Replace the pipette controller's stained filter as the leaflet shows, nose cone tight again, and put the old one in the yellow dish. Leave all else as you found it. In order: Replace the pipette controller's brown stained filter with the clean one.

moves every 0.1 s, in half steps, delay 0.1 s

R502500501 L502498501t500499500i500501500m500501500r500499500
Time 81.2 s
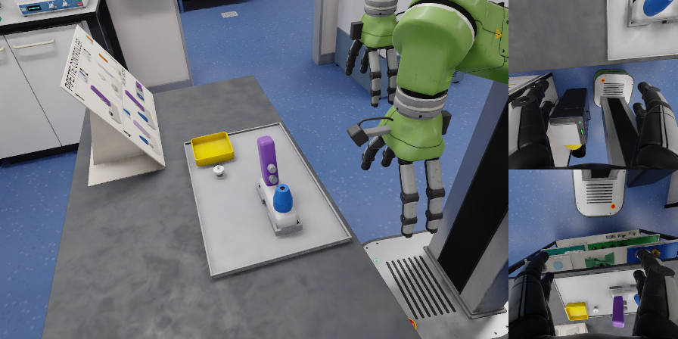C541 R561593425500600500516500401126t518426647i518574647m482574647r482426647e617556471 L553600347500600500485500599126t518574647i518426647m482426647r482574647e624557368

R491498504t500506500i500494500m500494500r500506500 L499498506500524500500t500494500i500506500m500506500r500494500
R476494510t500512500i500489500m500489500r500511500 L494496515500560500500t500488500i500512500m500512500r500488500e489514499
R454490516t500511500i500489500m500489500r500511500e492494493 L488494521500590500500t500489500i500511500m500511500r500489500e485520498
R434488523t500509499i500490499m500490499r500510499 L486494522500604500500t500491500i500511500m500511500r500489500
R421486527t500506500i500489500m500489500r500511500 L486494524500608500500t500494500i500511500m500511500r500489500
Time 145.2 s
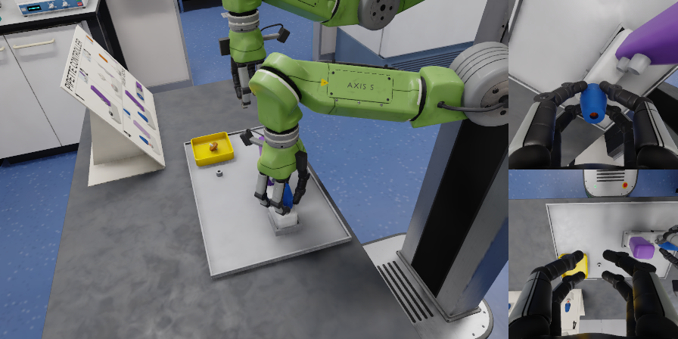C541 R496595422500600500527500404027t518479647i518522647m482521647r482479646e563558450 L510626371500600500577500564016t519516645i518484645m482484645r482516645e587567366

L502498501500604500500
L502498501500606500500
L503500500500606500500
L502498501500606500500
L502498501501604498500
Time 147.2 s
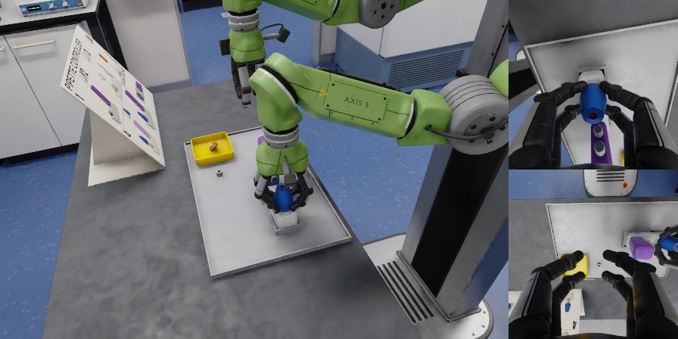C541 R496595422500600500527500404027t518479647i518522647m482521647r482479646e563558450 L510626371500600500400500501016t519516645i518484645m482484645r482515645e585579366

L502500501500606500500t499492497i501512496m501511497r501489496
L502500501500592500500i501513496m501511497r501489496
L503498500500570500500t499493497i501511496m501508497r501490496
L503498500500552500500t499492497i501514495m501510496r501488496
L503500500500542500500i501514495m501510496r501488496
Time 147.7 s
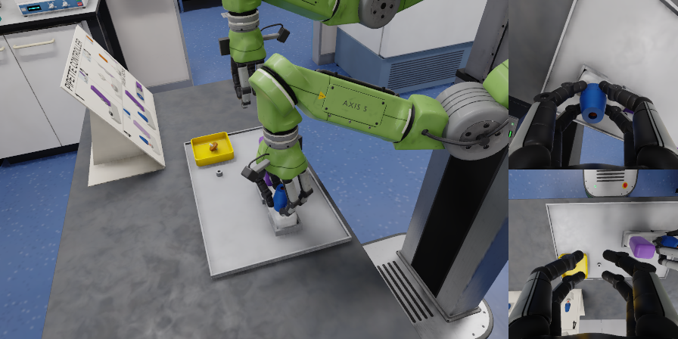C541 R496595422500600500527500404027t518479647i518522647m482521647r482479646e563558450 L510626371500600500436500577016t519515645i518483646m482485645r482516645e585582366

L502500501501536498500i501514494m501508497r501488495
L502498501501528498500i501515494m501507497r501488495
L502498501500518500500t497495497i500514494m500508496
hold
hold
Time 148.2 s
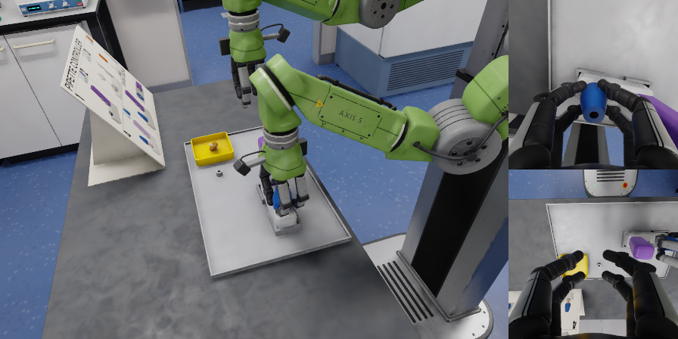C541 R496595422500600500527500404027t518479647i518522647m482521647r482479646e563558450 L510627371501600500459500591014t522513644i518483646m482489644r482515645e582589366

Lt497495498i500514495r500489496
L502496501t497497499i500512496m500505498r500491497
Lt497502500i500504498m500497500r500499499
Lt497509502i500496501m500490502r500507502
Lt497511502i500494501m500487502r500509502
Lt497512503i500494501m500486503r500509502
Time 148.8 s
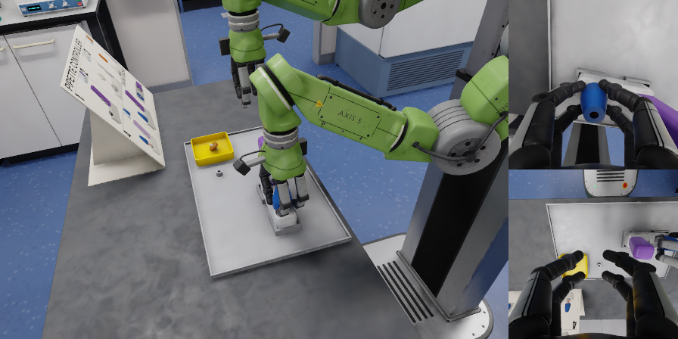C541 R496595422500600500527500404027t518479647i518522647m482521647r482479646e563558450 L510626371501600500459500591022t521518645i518480646m482485645r482518646e582589366

Lt498505501r500505501
Lt499501500m500498500r500501500
Lr500500499
L503490500500498500500t500503500i500496500m500497500r500504500
L503478500500496500500r500504500
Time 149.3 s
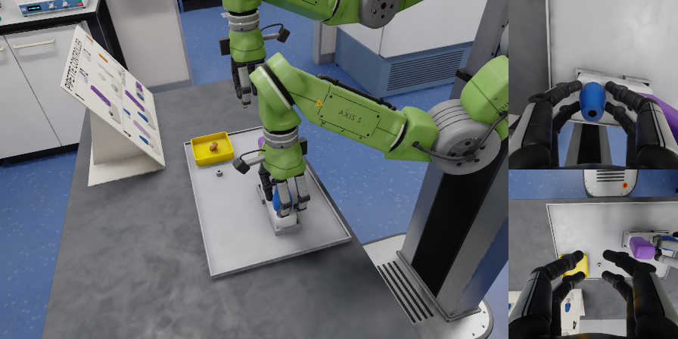C541 R496595422500600500527500404027t518479647i518522647m482521647r482479646e563558450 L510626371501600500461500592033t518525647i518476647m482475646r482524646e582589366

L502466501500496500500m500497500
L503452500500494500500
L503438500500492500500
L505432494500490500500t500503500i500497500m500497500r500503500
L516428475500486500500t500505500i500495500m500495500r500505500
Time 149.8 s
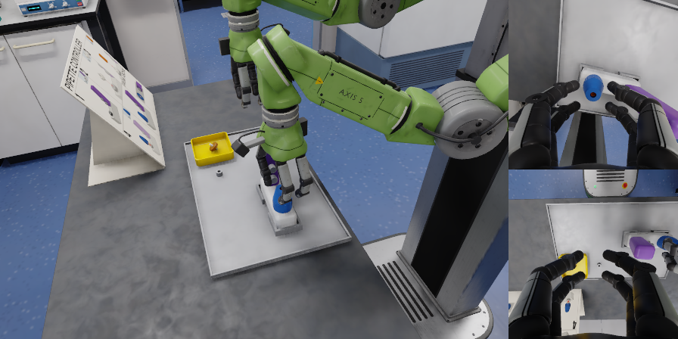C541 R496595422500600500527500404027t518479647i518522647m482521647r482479646e563558450 L510614371501600500455500589040t518528647i518472647m482472647r482528647e582581366

L529430454502480501500
L536448440502480501500
L536470440500482500500
L527486456498486499500
L517492473498490499500
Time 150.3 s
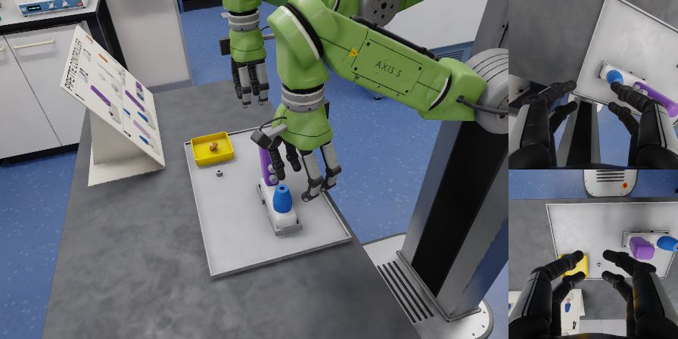C541 R496595422500600500527500404027t518479647i518522647m482521647r482479646e563558450 L518602358500600501441499581049t518533647i518467647m482467647r482532647e589567363

L508496489
hold
hold
hold
hold
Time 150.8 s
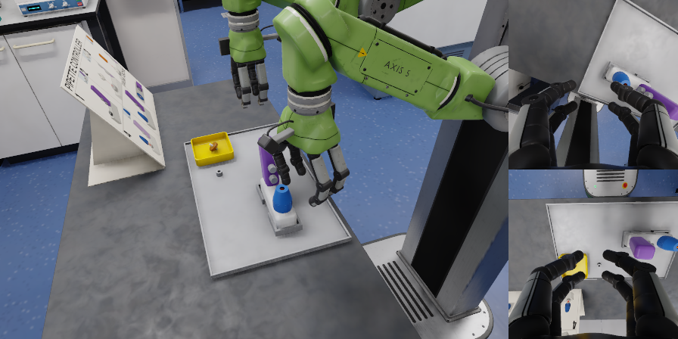C541 R496595422500600500527500404027t518479647i518522647m482521647r482479646e563558450 L519601356501600500439500579050t518533647i518467647m482467647r482533647e591566362

hold
hold
hold
hold
hold
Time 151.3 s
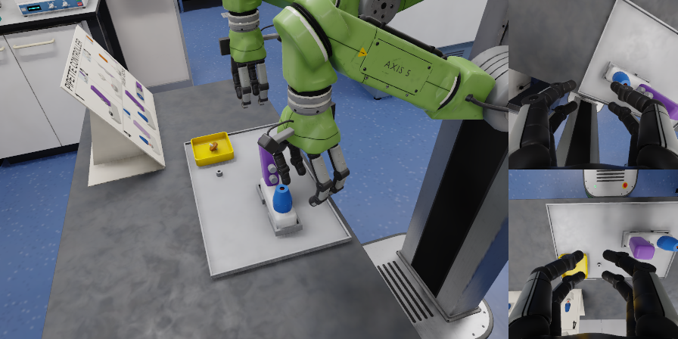C541 R496595422500600500527500404027t518479647i518522647m482521647r482479646e563558450 L519601356501600500439500579050t518533647i518467647m482467647r482533647e591566362

L503498500
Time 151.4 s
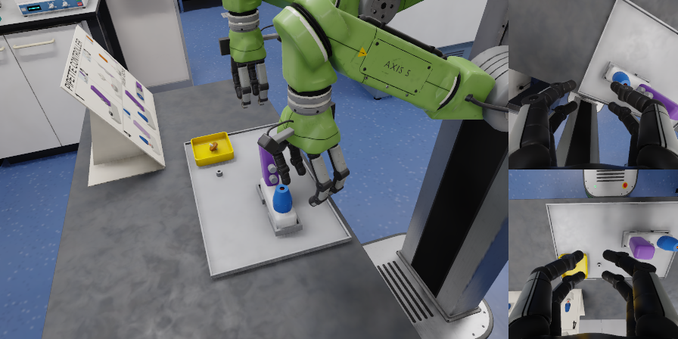C541 R496595422500600500527500404027t518479647i518522647m482521647r482479646e563558450 L519601356501600500439500579050t518533647i518467647m482467647r482533647e591566362

done
